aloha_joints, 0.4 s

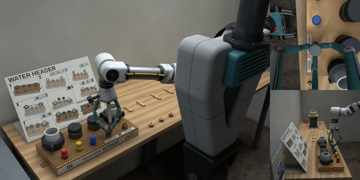R joints 49 24 -68 103 54 -100 96, 519 -40 90, -1 0 -100, 89 -46 0, 30, tips 0 -21 199, 19 11 199, -18 11 199. Torso joints 501. Base. Camera -284 510 787, 67 -58 -47, -65 -76 1
[0.856, 0.419, -1.189, 1.799, 0.947, -1.747, 1.675, 0.17, 0.000, -0.021, 0.199, 0.019, 0.011, 0.199, -0.018, 0.011, 0.199, 0.501, 0.000, 0.000, 0.000]

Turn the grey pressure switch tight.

[0.738, 0.349, -1.029, 1.784, 0.829, -1.850, 2.476, 0.09, 0.000, -0.005, 0.194, -0.002, -0.001, 0.191, 0.003, -0.002, 0.192, 0.501, 0.000, 0.000, 0.000]
